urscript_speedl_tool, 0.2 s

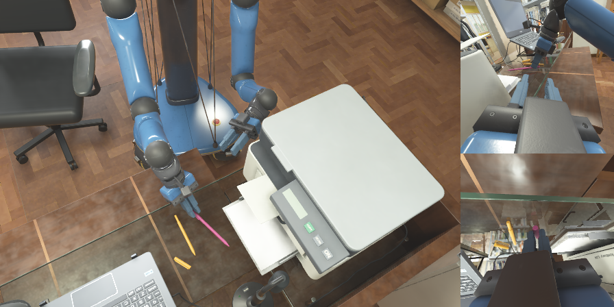R -37 1048 398, 42 82 -39, 69 0 73, 10. L 67 993 589, -56 9 -82, -74 39 55, 36. Camera 1077, 6 87 50, 100 -7 0

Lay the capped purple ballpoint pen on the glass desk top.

speedl(in_tool([0.024, -0.001, 0.039, 0.02, 0.00, 0.00]), a=5) # right
rq_move(255) # right
speedl(in_tool([0.000, 0.000, 0.000, 0.00, 0.00, 0.00]), a=5) # left
rq_move(157) # left
